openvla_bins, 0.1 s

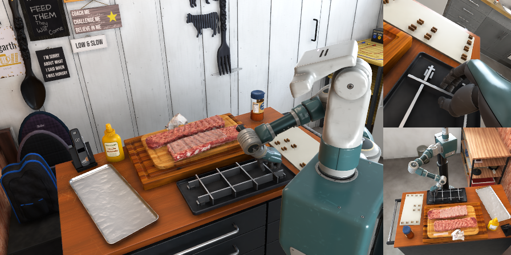R 299 161 1307, 3 76 65, 94 -25 25, 13, tips 15 33 124, 24 61 126, 6 61 126, -10 40 62, -21 40 57. Base. Camera 826, -8 -87 -48

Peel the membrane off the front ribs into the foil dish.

127 117 124 127 123 124 48 128 125 128 128 131 128 128 131 128 128 128 128 128 128 129 128 128 128
